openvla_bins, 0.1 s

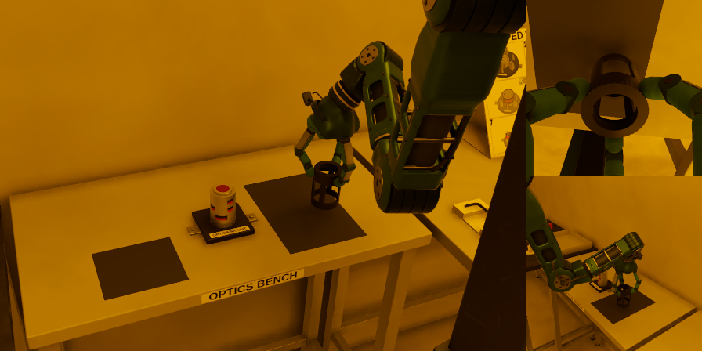R 129 -9 1213, -4 83 56, 100 3 3, 52, tips 0 -33 152, 30 17 152, -31 18 152. Camera 1601, 4 -84 -54

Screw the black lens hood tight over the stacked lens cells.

107 117 115 134 119 125 63 128 128 128 128 128 128 128 128 128
